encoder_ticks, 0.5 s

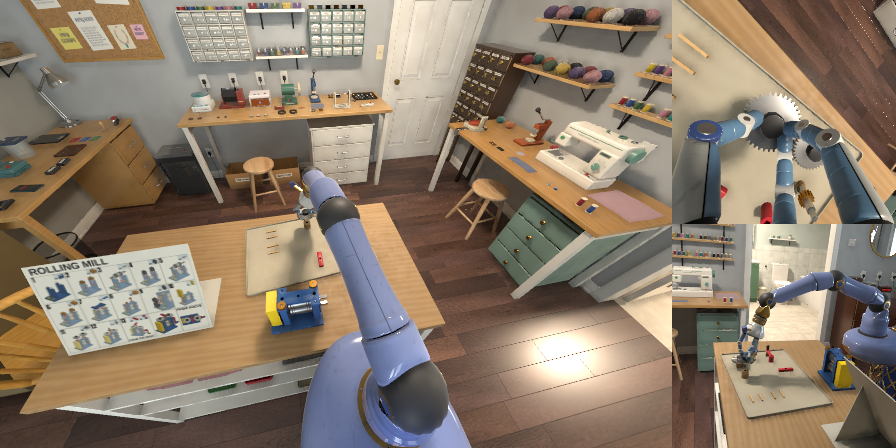R joints -14 64 -12 50 18 46 74, 772 130 109, 36 11 -93, 29 -96 0, 16, tips 0 -35 146, 6 4 146, -5 4 145. Torso joints 578. Base. Camera 20 137 784, 69 -12 -72, -17 -98 0
1888,2775,1917,2613,2250,2567,2892,16,0,-35,146,6,4,146,-5,4,145,578,0,0,2048

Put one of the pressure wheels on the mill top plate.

1882,2737,1917,2661,2249,2559,2888,21,0,-11,138,-19,-11,125,20,-12,124,578,0,0,2048
